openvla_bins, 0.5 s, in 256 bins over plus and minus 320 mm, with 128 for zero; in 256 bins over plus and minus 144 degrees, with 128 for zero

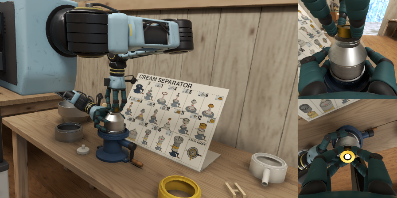R -141 34 941, -9 97 22, 55 23 -80, 16, tips 19 -15 131, 19 17 131, -19 16 131, -19 -16 131. L -149 103 957, 75 38 -55, -62 12 -77, 74, tips 19 45 131, 19 -45 131, -19 -51 131, -19 51 131. Base. Camera 473, 9 -97 -22

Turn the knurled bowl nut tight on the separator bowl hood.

128 128 128 125 163 136 0 128 130 127 128 125 127 128 125 127 128 130 127 128 128 128 128 128 128 136 128 128 128 128 128 128 128 128 128 128 128 128 128 128 128
